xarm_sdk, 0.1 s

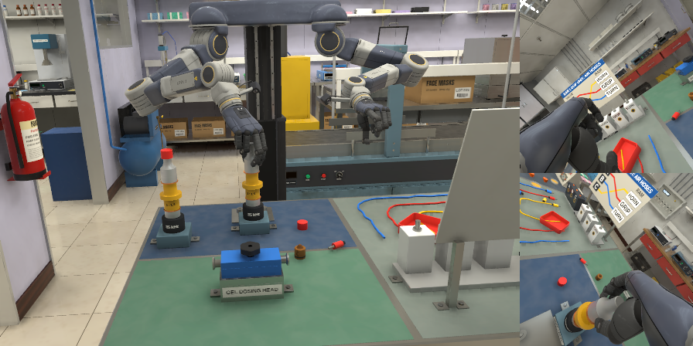R 535 -134 196, 0 0 -100, 87 49 0, 29, tips 15 25 124, 24 69 125, 5 69 125, -10 40 59, -21 40 53. L 500 208 213, 52 0 -85, -85 0 -52, 34, tips 16 -13 109, 15 -81 110, 6 -44 74, -9 -40 66, -21 -39 59. Base. Camera 1572 -254 488, -94 13 -30, 14 99 -3
right.set_servo_cartesian([535.4, -134.4, 195.6, -179.9, 0.0, 119.6])
right.set_gripper_position(255)
right.move_thumb(14.7, 25.2, 123.9)
right.move_index(24.0, 69.2, 125.3)
right.move_middle(5.3, 68.7, 124.7)
right.move_ring(-9.8, 40.2, 58.7)
right.move_little(-21.3, 39.7, 53.4)
left.set_servo_cartesian([500.0, 208.1, 213.3, -148.7, 0.2, -89.8])
left.set_gripper_position(305)
left.move_thumb(15.5, -12.8, 109.0)
left.move_index(15.2, -80.5, 110.3)
left.move_middle(6.4, -43.9, 74.2)
left.move_ring(-9.5, -40.5, 65.8)
left.move_little(-21.3, -38.9, 59.3)
base.move(0.0, 0.0, 0.0)

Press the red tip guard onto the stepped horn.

right.set_servo_cartesian([535.5, -134.3, 196.0, -179.9, 0.0, 107.5])
right.set_gripper_position(119)
right.move_thumb(18.2, 55.7, 112.3)
right.move_index(22.0, 51.7, 120.1)
right.move_middle(5.3, 53.4, 118.4)
right.move_ring(-9.9, 40.8, 57.8)
right.move_little(-21.3, 40.7, 51.7)
left.set_servo_cartesian([499.8, 208.2, 213.3, -148.7, 0.2, -89.8])
left.move_thumb(15.5, -12.7, 109.1)
left.move_index(15.0, -80.9, 110.7)
left.move_middle(6.4, -43.9, 74.3)
left.move_ring(-9.5, -39.8, 65.5)
left.move_little(-21.0, -39.0, 58.8)
